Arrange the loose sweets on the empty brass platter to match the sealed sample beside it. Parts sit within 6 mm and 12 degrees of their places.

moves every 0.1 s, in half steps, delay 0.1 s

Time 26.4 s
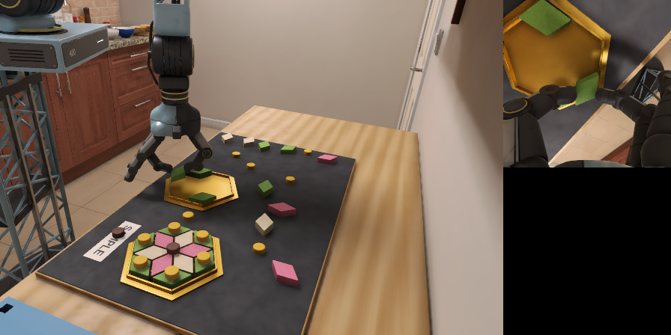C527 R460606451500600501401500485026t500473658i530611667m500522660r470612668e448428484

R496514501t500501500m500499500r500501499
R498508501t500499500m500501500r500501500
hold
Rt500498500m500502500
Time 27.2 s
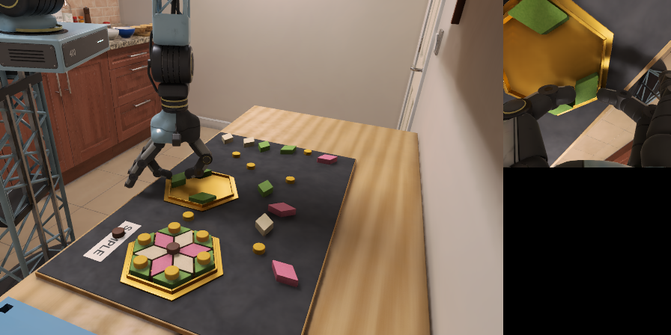C527 R460610451501600500401501486030t500471658i530614666m500525660r470615666e448429479

R500498500i500506495r500506495
R500490500i500505496r500505496
R501478504501498502500t500499500m500501500
R513470521501486502500t500496500m500504500
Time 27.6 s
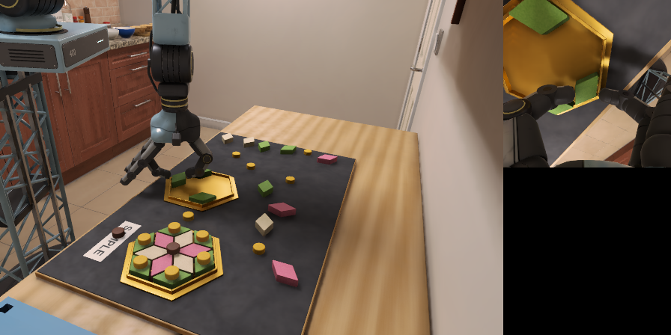C527 R460609451501600500401501486034t500470658i530622659m500528660r470621660e448429480

R530470545500468500500r500503497
R551474577500446500500
R566478600498430501500r500503497
R574484614498422501500
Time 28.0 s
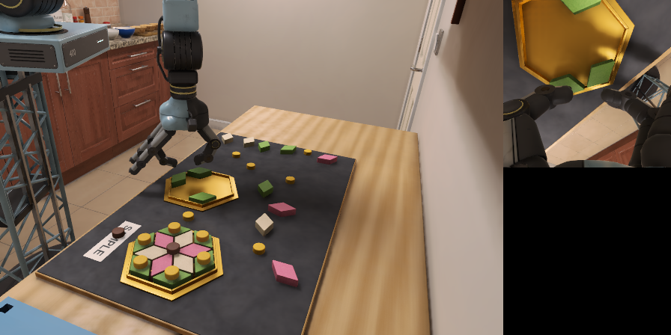C527 R466603460500600501406501465041t500467658i530624657m500531660r470622659e447425492

R575488616500420500500r500504496
R576492613502422499500
R574496612502422499500
R577500615500422500500
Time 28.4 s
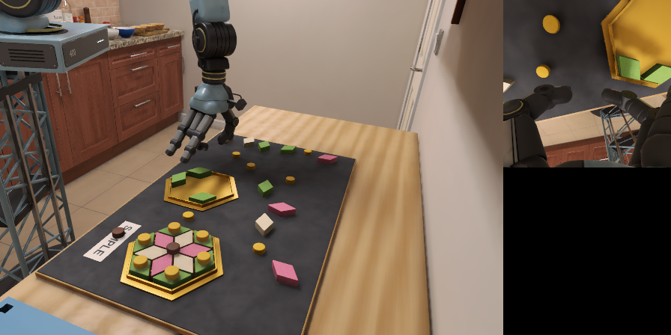C527 R481601483500600500440500420042t500466658i530624657m500531660r470622659e448424511

R576504613500422500500
R571508607502426499500
R563512595502432499500
R549518573502448499500
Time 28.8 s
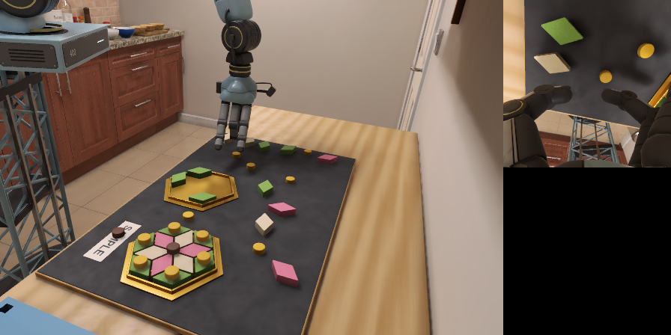C527 R496601507500600500493500400042t500466658i530624657m500531660r470622659e450428525

R532522551502466499500
R516514525502484499500
hold
hold
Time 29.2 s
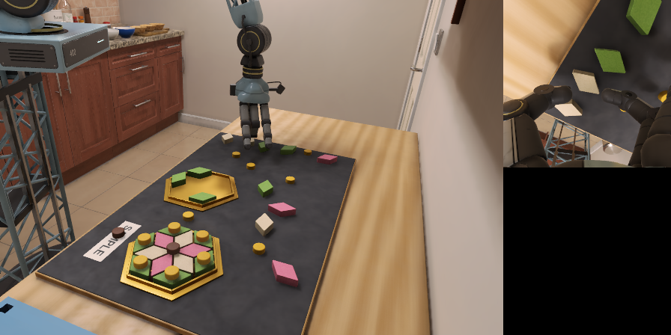C527 R504605518500600500521500402042t500466658i530624657m500531660r470622659e453433530

R499500498
R500504497
R499516498500500500500
R497528500500498500500
